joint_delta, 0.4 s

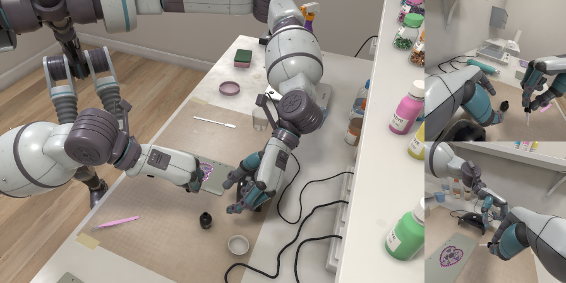R joints 96 13 -53 94 -117 69 -160, 751 222 109, -15 32 -94, 65 74 15, 0, tips 22 45 153, 24 69 155, 9 56 78. L joints -50 114 73 90 142 -39 -6, 801 306 87, -19 -68 -71, -97 26 0, 29, tips 22 -24 153, 22 -92 155, 9 -54 93. Torso joints 276. Camera 1212 105 700, -67 25 -69, 35 94 0

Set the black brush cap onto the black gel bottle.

R562502435514442490447500t501510497i501491497m500500500 L482512509489518495478501t500500500i500500500m499500500
